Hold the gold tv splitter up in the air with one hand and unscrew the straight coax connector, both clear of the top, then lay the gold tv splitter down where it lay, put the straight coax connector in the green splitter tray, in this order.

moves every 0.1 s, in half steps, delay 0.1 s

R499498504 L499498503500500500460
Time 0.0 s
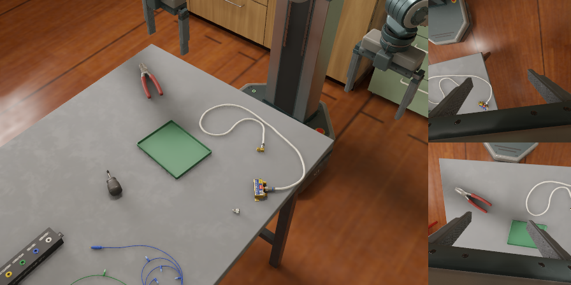C549 R468700520500600500573500431128e431638597 L600695453500600500573500431128e673649491

L480510497500506500460
L448532487500516500460
R501498502 L415550476500526500482e437458461
L393562469498534501500e416460450
L381568464498536501500e399466443
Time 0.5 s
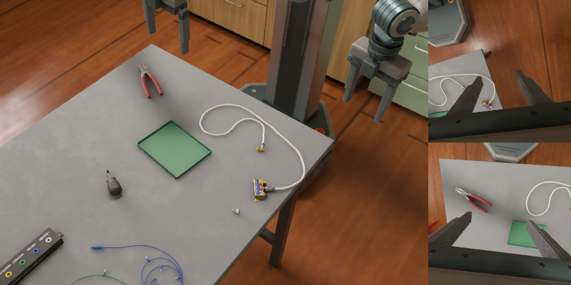C549 R468700520500600500573500431128e432638597 L589701450500600501565500424080e665644486

L374568463498538501500e390474442
L372568463499538503500e380476444
L372568463499540503500
L372568463499538503500
L374568463499538503500
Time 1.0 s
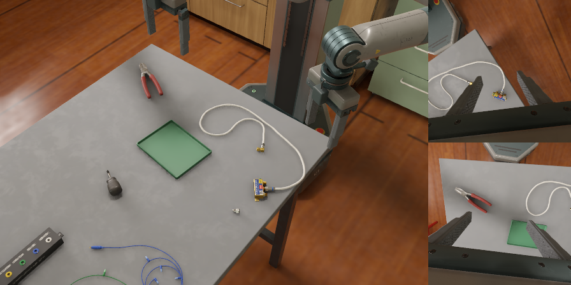C549 R468700520500600500573500431128e432638597 L562717441501600501540501408080e642639475

L374570463499538503500
L376572462499538503500e362518467
L379578465496538501500e360528472
L383584466496538501500e365538479
L400590470496536501500e378546485
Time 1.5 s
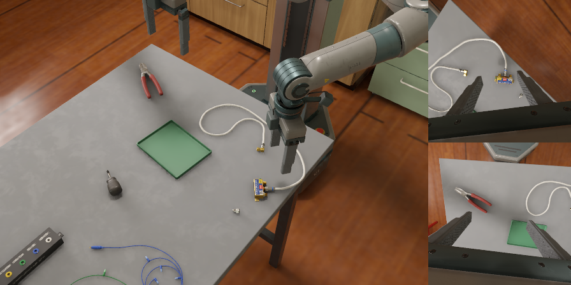C549 R468700520500600500573500431128e432637597 L540731434501600501518501402080e615642468

L423590477499534503500
L450574486499526503500
hold
R501498504
hold
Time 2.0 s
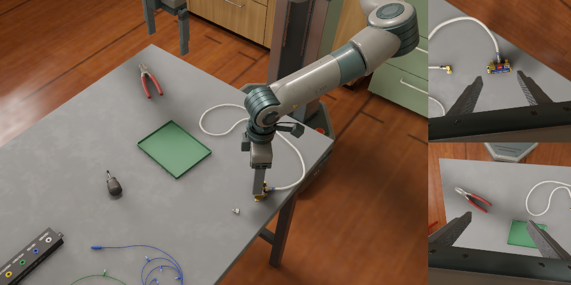C549 R468700520500600500573500431128e432637597 L530744431500600501501501400080e602650467

L499498503498500501500
hold
L501504502
L501522502
L503542501
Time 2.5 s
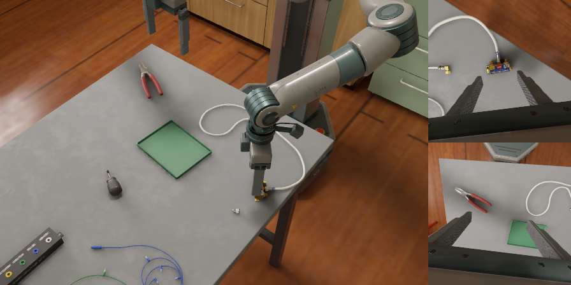C549 R468700520500600500573500431128e432637597 L530745430500600500501500400080e602650467

L500550500
L500548500
L501538502
L501528504
hold
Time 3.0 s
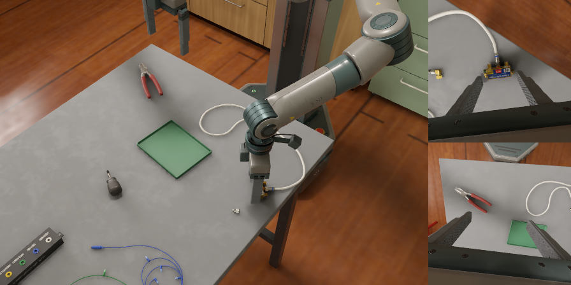C549 R468700520500600500573500431128e432637597 L530755430500600500501500400080e601655467

L501506502
L501500502
L501498502500500500460
L501498502500500500460
L501498504500500500460
hold
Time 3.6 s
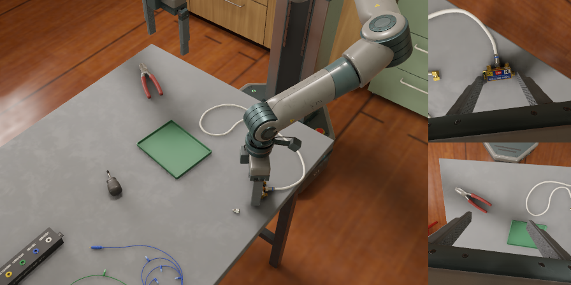C549 R468700520500600500573500431128e432637597 L530755430500600500501500400079e601656467

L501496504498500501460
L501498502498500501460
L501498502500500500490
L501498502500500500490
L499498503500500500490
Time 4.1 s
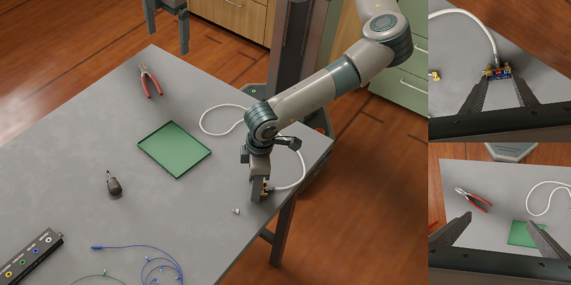C549 R468700520500600500573500431128e432637597 L530755430500600500501500400054e601656467

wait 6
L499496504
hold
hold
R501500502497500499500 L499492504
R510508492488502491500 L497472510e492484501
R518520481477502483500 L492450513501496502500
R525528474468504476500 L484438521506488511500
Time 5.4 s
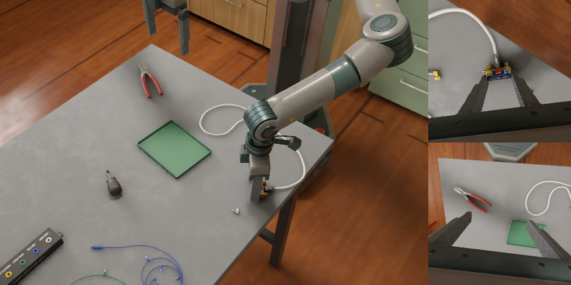C549 R470702519504600495572494431128e430640599 L529752431499600500502500400055e601654467

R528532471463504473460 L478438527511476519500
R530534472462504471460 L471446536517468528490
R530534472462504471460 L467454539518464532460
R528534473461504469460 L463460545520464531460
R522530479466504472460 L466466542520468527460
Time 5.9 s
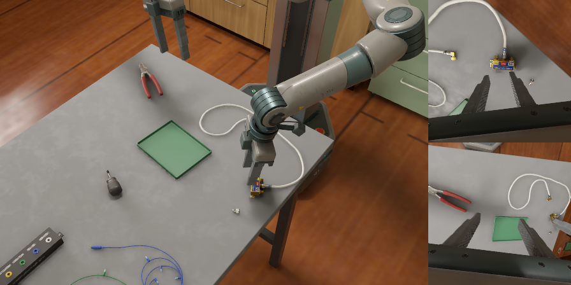C549 R475709512522593470566464434057e422654608 L524742437481598508521512403016e611652467

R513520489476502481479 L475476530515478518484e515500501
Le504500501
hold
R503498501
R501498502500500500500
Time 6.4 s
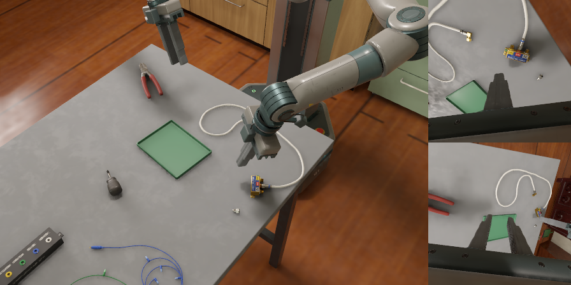C549 R477712511529587461562452438036e420661613 L520739441473596512529520406000e614652467

hold
L499498503500500500540
L504500499496506495540
L512506491490516489540
L519510482486526484540
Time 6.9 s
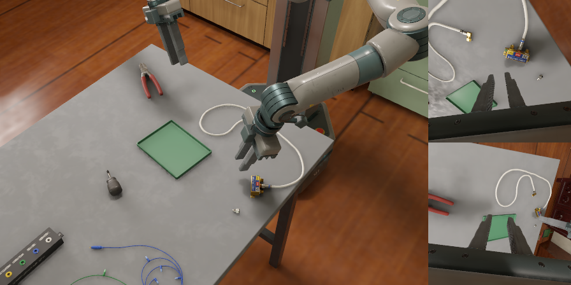C549 R477712511529588461562452438036e420661613 L521740440474596512528519406050e613652467

L524512478482532481531
L523512477484534478500
L525512476483534476500
L522514477485534476500
L519518482485534476500
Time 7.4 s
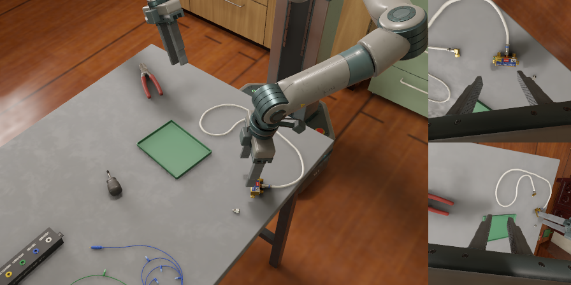C549 R477712511529588461562452438036e420661613 L526743435491600504506505400080e606651467

L517516488489528481500
L511510494
hold
hold
hold
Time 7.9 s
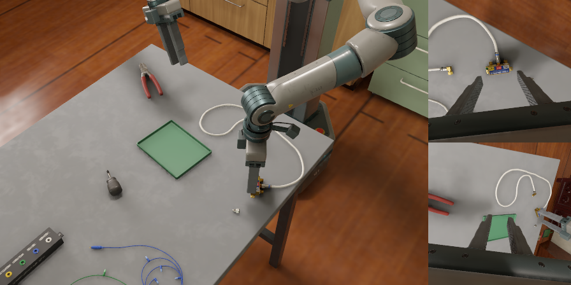C549 R477712511529588461562452438036e420661613 L528745433500600500493500400080e602651467

L499498503
L499502503e485496501
L499518503e483508500
L499534503
L501542504
L501540504
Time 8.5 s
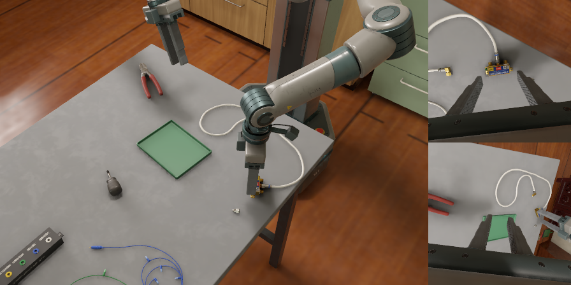C549 R477712511529588461562452438036e420661613 L527749433500600500493500400080e600653467

L501532502
L499524503
hold
hold
hold
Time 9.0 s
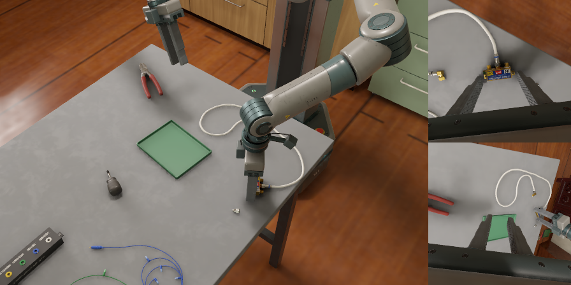C549 R477712511529588461562452438036e420661613 L527755433500600500494500400080e600656467

L501498502500500500460
L501498504500500500460
L501498504500500500460
L501498504499500498490
L501498502499500498490
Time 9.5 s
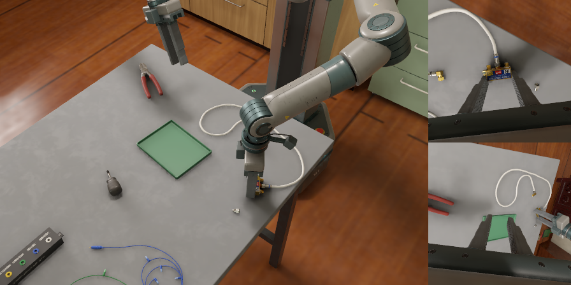C549 R477712511529588461562452438036e420661613 L527755433500600500494500400054e600656467

L501498502500500500490
hold
hold
hold
hold
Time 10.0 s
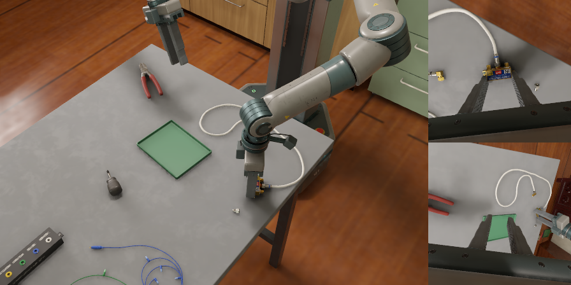C549 R477712511529588461562452438036e420661613 L527755433500600500493500400054e600656467

R507502495492500495500 L498474507
R515508488485502488500 L493454511501498502500
R517514483479502484500 L487440517504488511500e517476500
R517516483479502482500 L481442524509476518500e528480501
R516518486476502481500 L476448528515468524500e539490501
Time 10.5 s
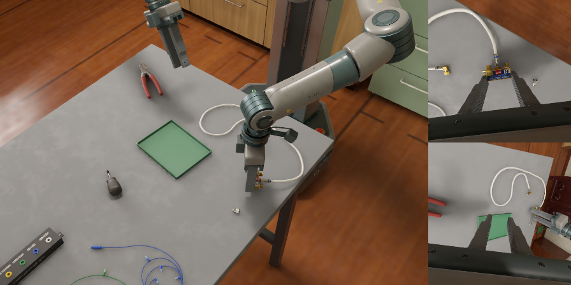C549 R479713508534582454558443442036e419667616 L526748435495600501499501400054e603652467

R517520488476502481500 L472454534518466527500e540500500
R515522488476502481500 L471460536519464529500e542506500
R515522488478502480500 L467464539521464529500e539504501
R515520488478502480500 L464466543523464528500e534510500
R515520488478502480500 L463468543525466527500
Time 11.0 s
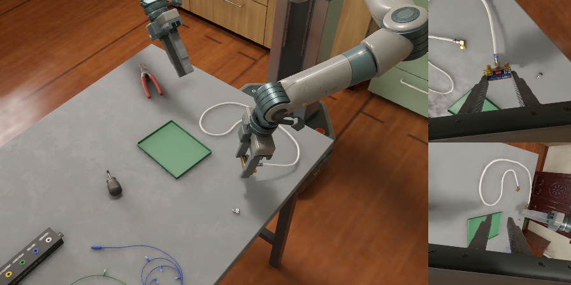C549 R482718505544568442549427451036e418679622 L520740442475596511522516404054e612652467

R514518486476502481500 L463472545525466527500
R517516483476502481500 L463474545526466525500
R519512482476502481500 L463474545528468524500
R520510480478502480500 L461474546530468525500
R520508478478502480500 L463476545530468525500
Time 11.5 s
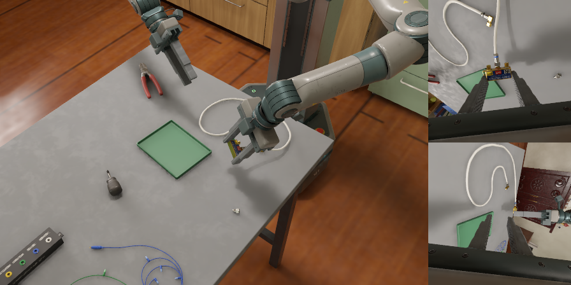C549 R486722501552550431537414465036e420692626 L511735451453586520539541418054e619655467

R522506477478502480500 L464478547532470524500e520522501
R521502475476502481500 L464476547533470522500
R521500475476502481500 L462476548533472522500
R522500477478502480500 L462476548535472521500
R522498477478502480500 L464476547536474523500
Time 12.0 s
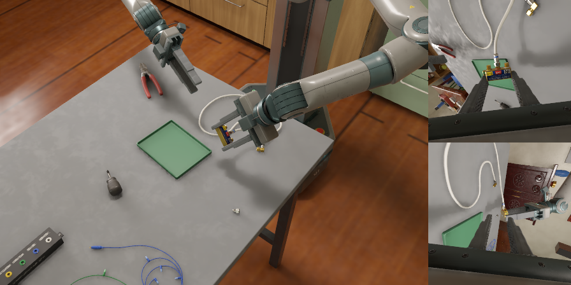C549 R490723495557532424524406478036e424704627 L504731460436572527546564439054e624659468

R521496475478502480500 L466476546538476522500
R521494475476500481500 L466472546540476522500
R519494476476500481500 L465472545541478519500
R519496476479500482500 L465470545541480519500
R521496475484502485500 L465468545541480519500
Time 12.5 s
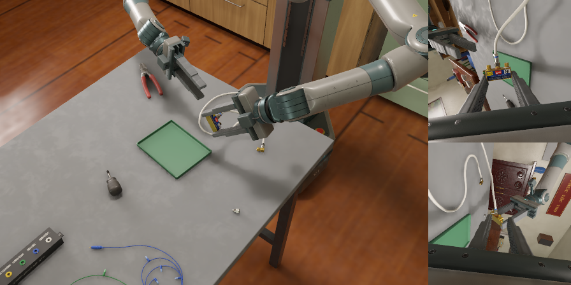C549 R494722490559515421513401491036e434720626 L497727468424556533544582463054e628667469

R523496475488502490500 L468468541540482517500
R517498481 L479474529530488513500e504542505
L489484517
hold
L498496505
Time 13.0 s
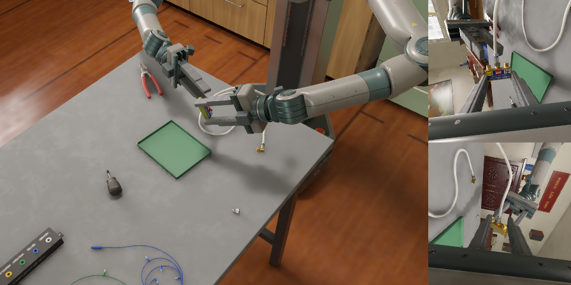C549 R497722487559508420508400496036e439726624 L493723472417543536539590483054e629673470

hold
hold
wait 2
R501494504
hold
hold
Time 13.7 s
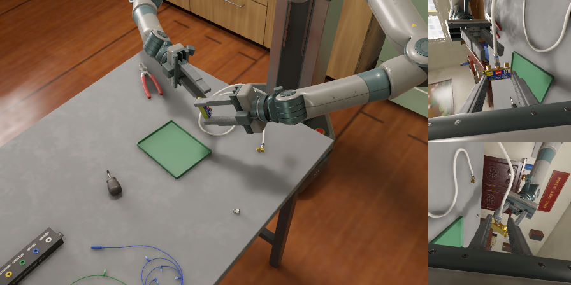C549 R497722487559508420508400496036e439726624 L493723473417543536539590483054e629673470

hold
hold
R509498490500500500486
R518500479
R521502471 Le496514501
R520502474
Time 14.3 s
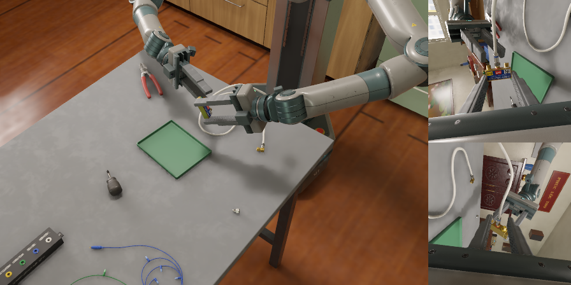C549 R499722483559508420508400496022e440726620 L493723472417543536539590483054e629674470

hold
hold
R503498501
R501498502500500500478
hold
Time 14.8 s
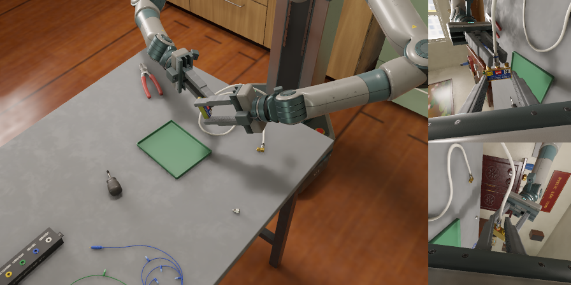C549 R501722481559508420508400496010e442726618 L493723472417543536539590483054e629675470

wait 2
R501496504501500502500 L501498504499500498500
R503498503505500513500e467454486 L499498504493500488500
R501500504510500528500 L499498504488500472500
R501500502516500539500 L499498504482500462500e453406483
R499500504520498544500 L499500504480498456500
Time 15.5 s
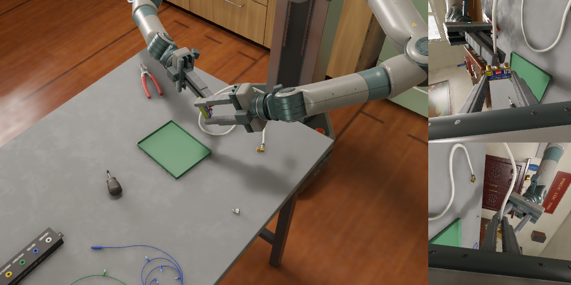C549 R501723481558515420516402493010e434715616 L493723472421550535546586480054e626668469

R499500504521498546500e458378456 L501500502479498454500
R499500503521498546500 L503500501479498454500
R501500502519498546500 L502498499479500454500
R499502503519498546500 L503500501479500454500
R499500503519498546500 L502500499479500454500
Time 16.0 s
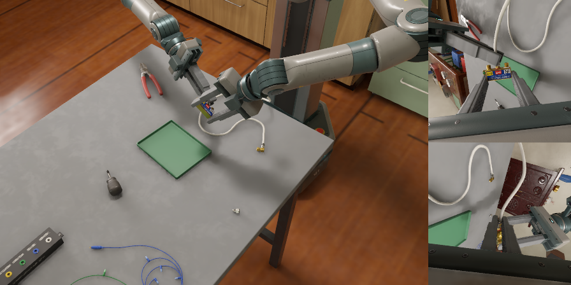C549 R500723482548546425548415479010e429695608 L493723473443578525572562469054e613647467

R497500503519498546500 L502498499479498454500
R497500503518500544500 L502498499479498454500
R497500503518500544500 L502498499479498454500e393432522
R497500503518500544500 L503498501479500454500
R498500505518498544500 L502498499479498454500
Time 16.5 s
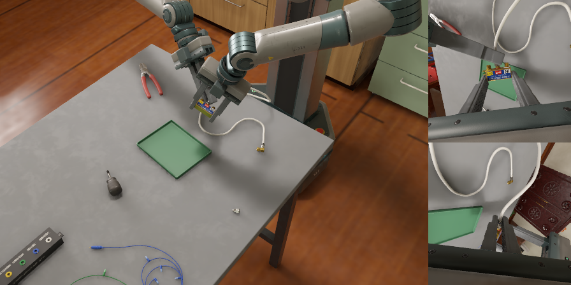C549 R500724482531566432570435469010e431680597 L494724472468594514586535463054e594633471

R496500508518498544500 L503498501479498454500e389468529
R498498511518498543500 L503498501481500458500e397486527
R500498511513500531500 L502496499485500469500
hold
hold
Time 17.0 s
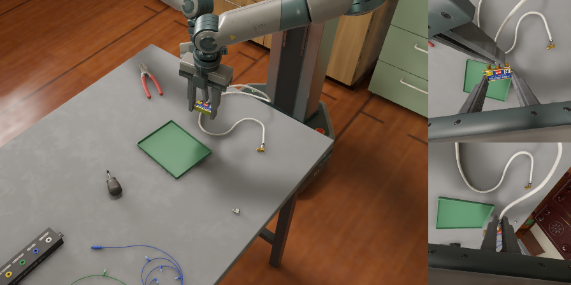C549 R499724482510580441585462463010e437668586 L494724473496600502592504460054e577628476

hold
hold
R502498506500500500512
hold
hold
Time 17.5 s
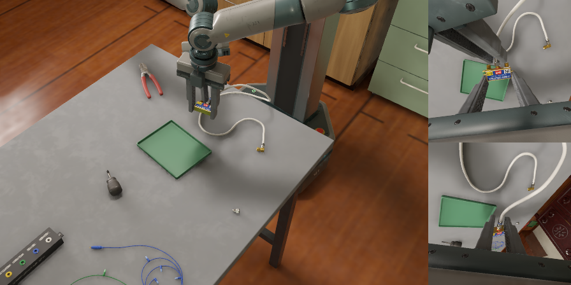C549 R499724483510580441585463463022e437668586 L494724472497600501592503460054e577628476

hold
R501496502499500496500 L499498504501500502500
R501496502494500483500 L499498504507500514500
R500496500487500471500 L499498504513500529500
R502498499483500459500 L499496504519500542500
R504496499479500452500 L499496504521500548500
